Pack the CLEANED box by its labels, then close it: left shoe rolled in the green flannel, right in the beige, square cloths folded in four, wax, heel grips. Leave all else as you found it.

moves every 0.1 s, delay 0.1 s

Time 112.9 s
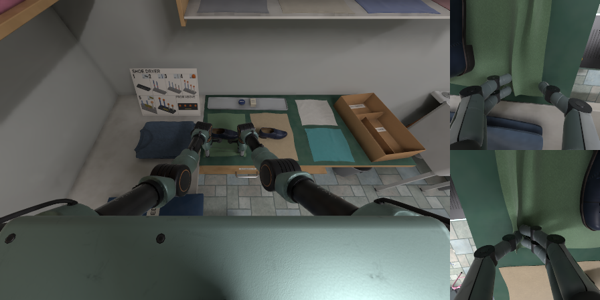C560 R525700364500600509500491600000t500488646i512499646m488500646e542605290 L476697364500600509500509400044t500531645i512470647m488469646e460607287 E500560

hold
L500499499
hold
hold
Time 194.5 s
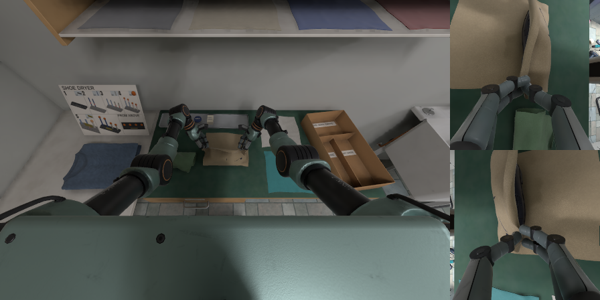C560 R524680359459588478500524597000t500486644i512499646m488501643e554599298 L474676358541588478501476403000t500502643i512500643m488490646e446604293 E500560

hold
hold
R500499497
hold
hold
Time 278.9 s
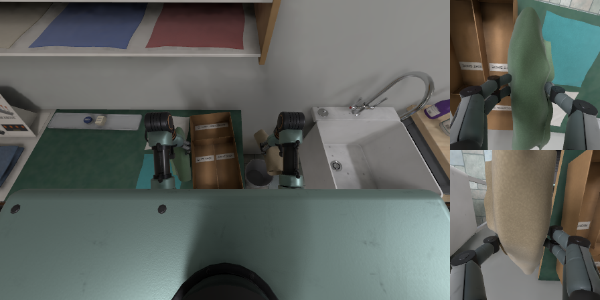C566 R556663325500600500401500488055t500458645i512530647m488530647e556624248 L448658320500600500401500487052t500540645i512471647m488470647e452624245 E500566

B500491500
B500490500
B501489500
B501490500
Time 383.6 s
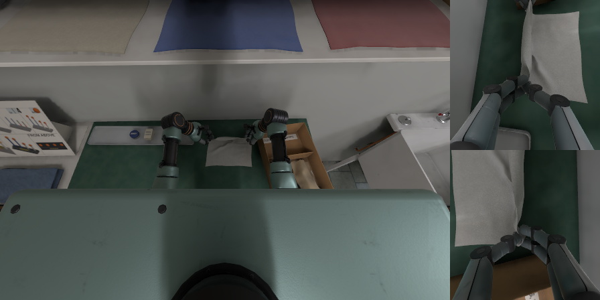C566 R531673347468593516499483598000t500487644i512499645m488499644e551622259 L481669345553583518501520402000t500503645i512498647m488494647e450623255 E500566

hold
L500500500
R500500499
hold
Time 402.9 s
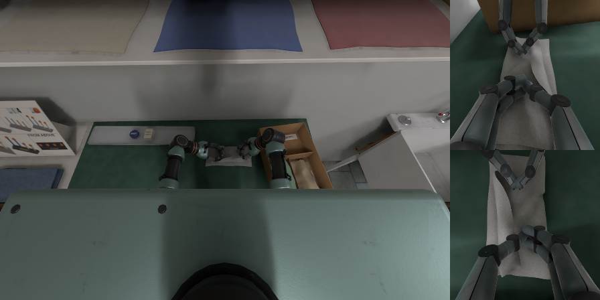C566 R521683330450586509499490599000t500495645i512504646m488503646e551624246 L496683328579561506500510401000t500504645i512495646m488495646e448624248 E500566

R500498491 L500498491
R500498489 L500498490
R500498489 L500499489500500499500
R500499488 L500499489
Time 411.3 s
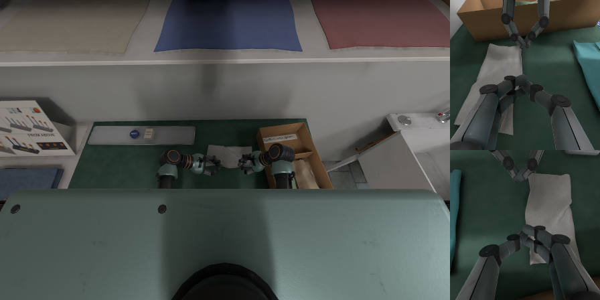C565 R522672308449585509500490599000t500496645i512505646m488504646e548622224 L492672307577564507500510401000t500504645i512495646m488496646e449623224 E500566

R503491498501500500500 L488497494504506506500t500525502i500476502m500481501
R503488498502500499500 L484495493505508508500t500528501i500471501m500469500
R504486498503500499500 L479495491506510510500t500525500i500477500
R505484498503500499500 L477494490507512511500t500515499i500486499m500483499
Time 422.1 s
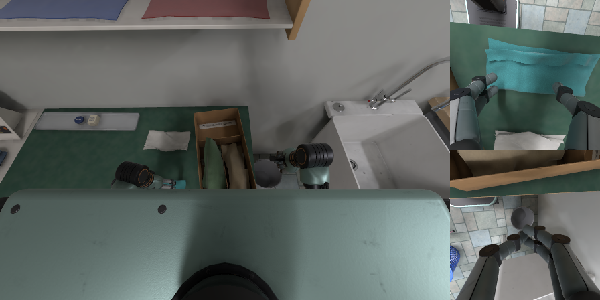C565 R559650305495597525499475597000t500496645i512505646m488504646e566621216 L428673282500600500400500494093t500556646i512446647m488446647e412610205 E500566

L490511498501495500500
L491511498501495500500
L493511498500496500500
L496510498
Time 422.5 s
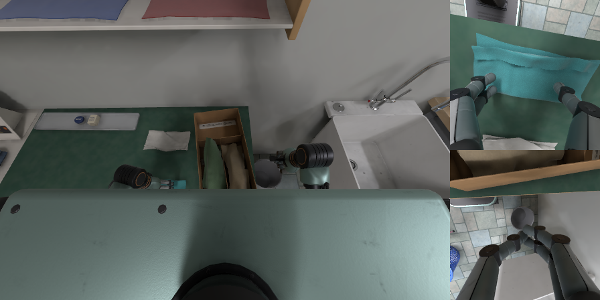C565 R559650305495597525499475597000t500496645i512505646m488504646e566621216 L424677281500600500401500487095t500557646i512445647m488445646e407607204 E500566

L498510499500499500500
L500509498
L501508498
L501508498
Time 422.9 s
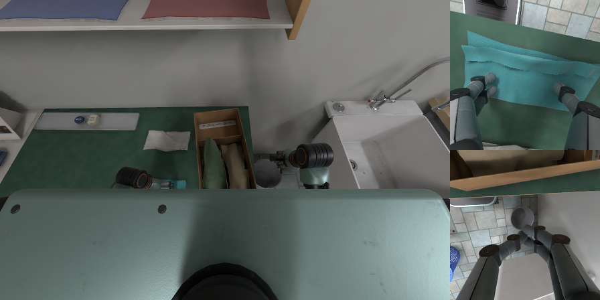C565 R559650305495597525499475597000t500496645i512505646m488504646e566621216 L423682281500600500401500485095t500557646i512445647m488445646e408608204 E500566

L500507499
L500504500
L500502500
hold
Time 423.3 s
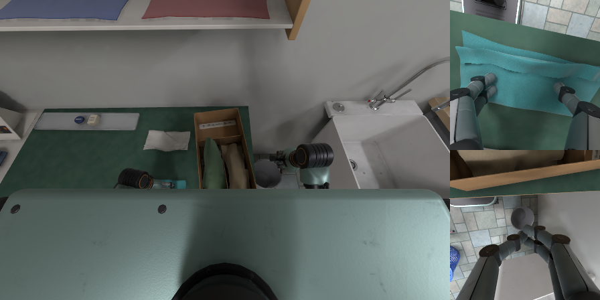C565 R559650305495597525499475597000t500496645i512505646m488504646e566621216 L423684280500600500401500485095t500557646i512445647m488445646e410609204 E500566

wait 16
L501499498
L501499496
L500499493
L500499491
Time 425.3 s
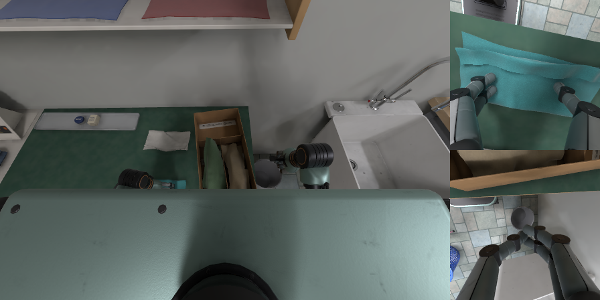C565 R559650305495597525499475597000t500496645i512505646m488504646e566621216 L423684280500600500401500485095t500557646i512445647m488445646e410608203 E500566

L500499489
L501499489
L501500489
L500500488
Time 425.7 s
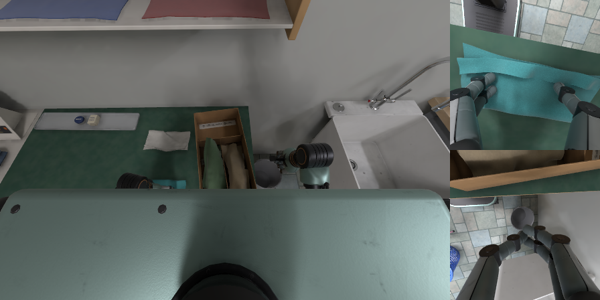C565 R559650305495597525499475597000t500496645i512505646m488504646e566621216 L423684276500600500401500485095t500557646i512445647m488445646e409606200 E500566

L500499488
L500499488
L501499489
L500500488
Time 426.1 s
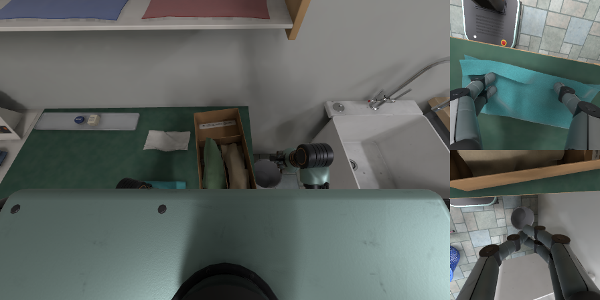C565 R559650305495597525499475597000t500496645i512505646m488504646e566621216 L423684271500600500401500485095t500557646i512445647m488445646e407603197 E500566

L500500489
L500499488
L501498489
L501497489
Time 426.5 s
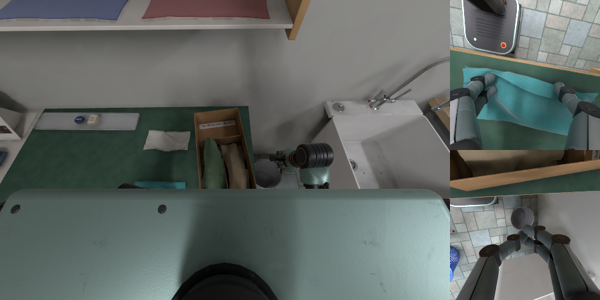C565 R559650305495597525499475597000t500496645i512505646m488504646e566621216 L423684266500600500401500485095t500557646i512444647m488445646e406599194 E500566

L501493491
L501488492
L501484494
L500484494
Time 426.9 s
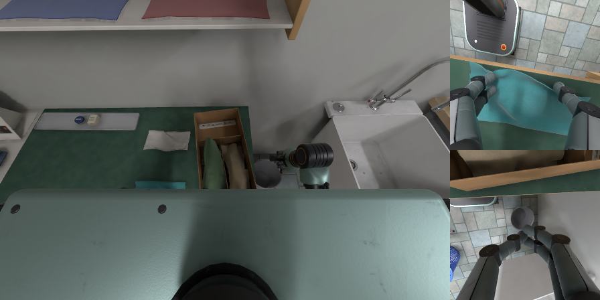C565 R559650305495597525499475597000t500496645i512505646m488504646e566621216 L423681263500600500401500485095t500557646i512444647m488445646e403595192 E500566

L500486496
L501489498
L501494499
hold
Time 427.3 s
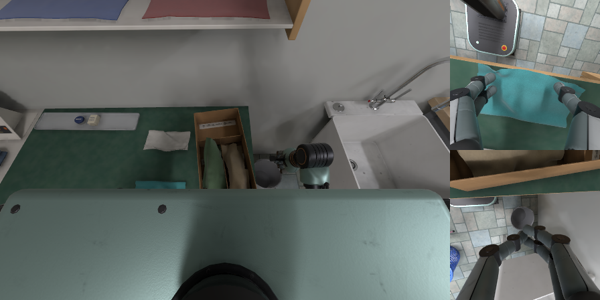C565 R559650305495597525499475597000t500496645i512505646m488504646e567621216 L423676261500600500401500485095t500557646i512444647m488445646e397590192 E500566

hold
hold
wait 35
L500502504
L500505510
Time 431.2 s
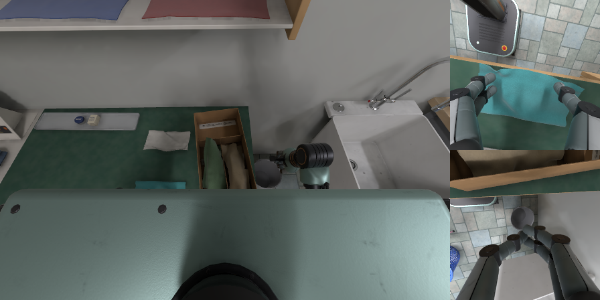C565 R559650305495597525499475597000t500496645i512505646m488504646e566621216 L423676261500600500401500485095t500557646i512444647m488445646e396589192 E500566

L500508515
L500510518
L500511518
L500510516
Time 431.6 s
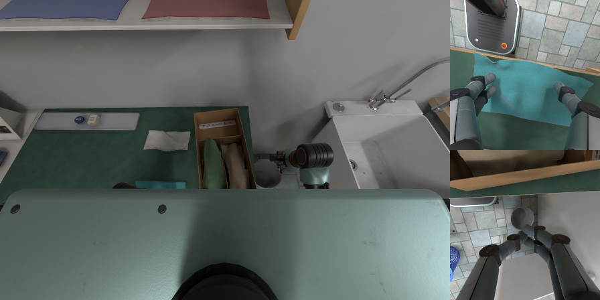C565 R559650305495597525499475597000t500496645i512505646m488504646e566621216 L423679267500600500401500485095t500557646i512444647m488445646e401596194 E500566

L500508510
L500508505
L500507503
L500506503
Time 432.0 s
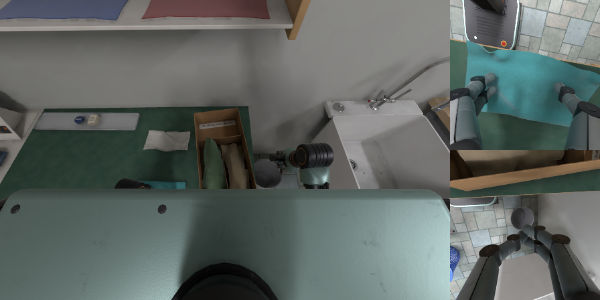C565 R559650305495597525499475597000t500496645i512505646m488504646e566621216 L423683271500600500401500485095t500557646i512444647m488445646e406602197 E500566

L500504504
L500502505
L500500507
L500499507
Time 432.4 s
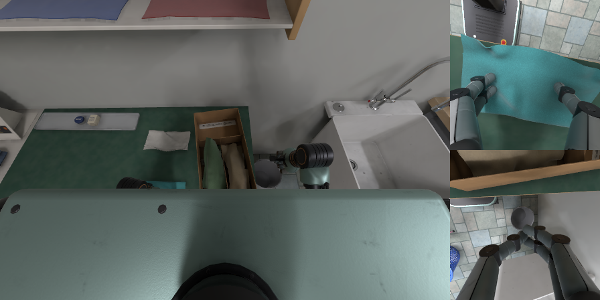C565 R559650305495597525499475597000t500496645i512505646m488504646e566621216 L423685273500600500401500485095t500557646i512444647m488445646e408604198 E500566

L500499507
L500499507
L500500507
L501499506
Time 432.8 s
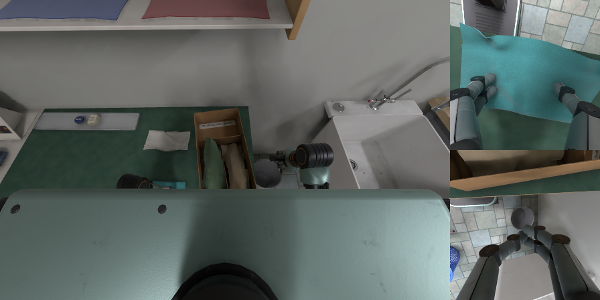C565 R559650305495597525499475597000t500496645i512505646m488504646e566621216 L423685276500600500401500485095t500557646i512444647m488445646e409606200 E500566

L501496505
L501491504
L501487503
L502485501
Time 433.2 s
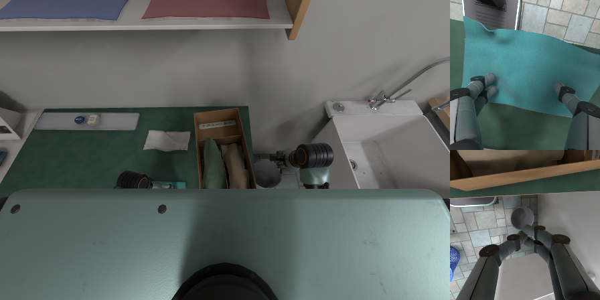C565 R559650305495597525499475597000t500496645i512505646m488504646e566621216 L423683278500600500401500485095t500557646i512444647m488445646e409607202 E500566

L502486500
L502488499
L501493500
L500497500
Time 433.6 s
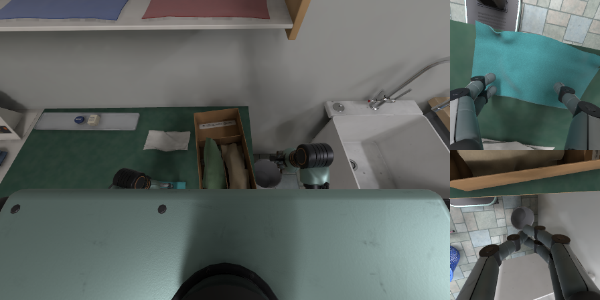C565 R559650305495597525499475597000t500496645i512505646m488504646e566621216 L424677278500600500401500485095t500557646i512444647m488445646e406605202 E500566

hold
hold
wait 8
L503499500t500495500i500503500m500504500
L506499500500501500500t500487500i500511500m500512500
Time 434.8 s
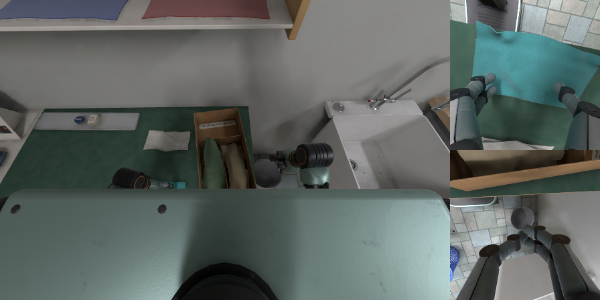C565 R559650305495597525499475597000t500496645i512505646m488504646e566621216 L423677278500600500401500485095t500557646i512444647m488445646e405605202 E500566

L510499500500502500500i500512500m500512500
L513499500500503500500i500512500m500512500
L517498500500503500500t500496500i500512500m500512500
L519498500500504500500t500497500i500512500m500512500
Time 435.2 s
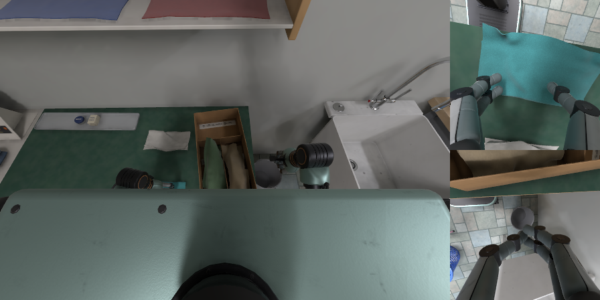C565 R559650305495597525499475597000t500496645i512505646m488504646e566621216 L427677279500600500401500488071t500545646i512456647m488457646e412608202 E500566

L520498500500504500500t500495500i500512500m500512500
L520499500500504500500t500492500i500512500m500512500
L520499500500504500500t500488500i500511500m500506500
L519498500500504500500t500488500i500505500m500505500
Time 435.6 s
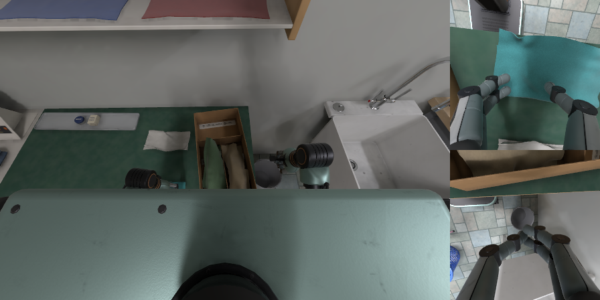C565 R559650305495597525499475597000t500496645i512505646m488504646e566621216 L435677279500600500400500493052t500540646i512470647m488471647e427612200 E500566

L517498500500503500500t500488500i500504500m500504500
L515499500500502500500t500497499i500504499m500505499
L511499500500502500500t500497500i500502500m500502500
L508499500t500497499i500502500m500501500
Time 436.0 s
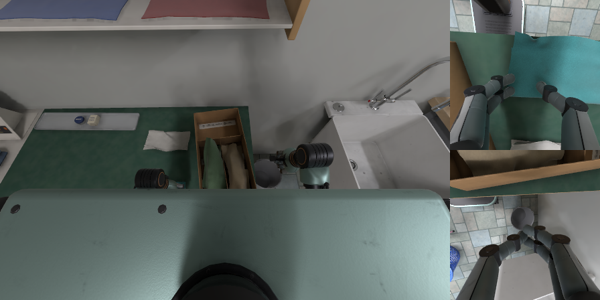C565 R559650305495597525499475597000t500496645i512505646m488504646e566621216 L442676279500600500400500498033t500527646i512477647m488476646e442614200 E500566

Lt500493498i500503499m500503499
Lt500499500i500501500m500501500
Lt500500501i500499500m500499500
Lm500498501
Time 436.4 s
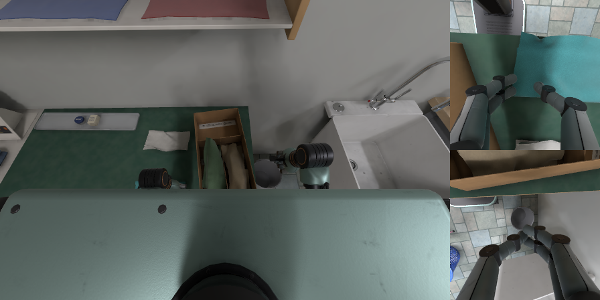C565 R559650305495597525499475597000t500496645i512505646m488504646e566621216 L444676279500600500400500499027t500523645i512479646m488479646e446614200 E500566

hold
hold
Li500499500
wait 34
L502503499500501500500
L503506499500502500500
L505509498500503500500
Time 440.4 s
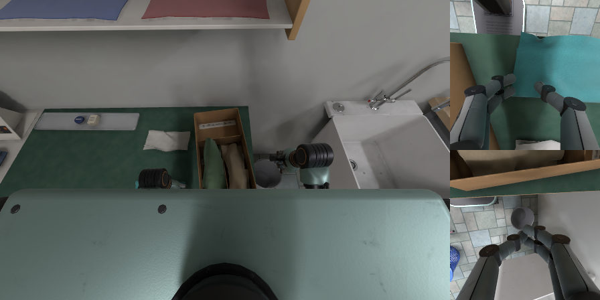C565 R559650305495597525499475597000t500496645i512505646m488504646e566621216 L444677279500600500400500499030t500524646i512477646m488477647e447614200 E500566

L505512498500504500500
L505513497500504500500
L504512498
L502510499
